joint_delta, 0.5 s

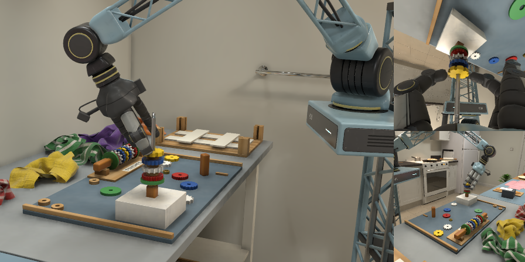R joints -49 53 -45 88 32 85 74, 625 235 964, -49 -10 -87, 20 -98 0, 48, tips 0 -38 162, 30 108 171, 0 33 161, -30 100 174. Torso joints 509. Camera 495 1294 1243, 1 -98 -22, -100 -2 4

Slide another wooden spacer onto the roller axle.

R544534478441541510574507t500499501i500516487m500506505r500524484 T499
